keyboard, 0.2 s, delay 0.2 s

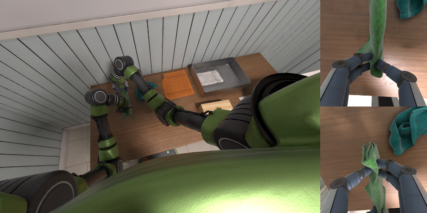R -256 668 444, 0 100 0, 98 0 22, 5, tips 0 -11 142, 12 12 145, -12 12 145. L -223 669 298, -4 99 11, 98 1 22, 2, tips 0 9 142, 12 -10 145, -12 -10 145. Base. Camera 835, 0 90 43, 100 0 0

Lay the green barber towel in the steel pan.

R> d34 r9 w17 e2 j2 x5 L> d29 r9 w16 e1 j2 x2
